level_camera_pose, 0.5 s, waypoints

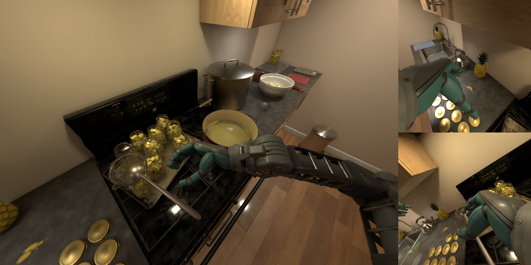R -54 313 161, -78 38 -49, -53 0 85, 44, tips 15 17 124, 21 76 126, 4 76 125, -12 77 122. L -382 216 18, -17 86 49, 89 -7 44, 96, tips 15 12 123, 21 -106 124, 4 -106 125, -13 -107 122. Base. Head -21 46. Camera 612, 0 72 70, 100 0 0
R487578290422538451447500585044t500500500i500500500m500500500r500500500 L405554254483586549589493544096t500500500i500500500m500500500r500500500 B500500500 E500500

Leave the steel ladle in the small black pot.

R493598292427529438458553574044r500500499
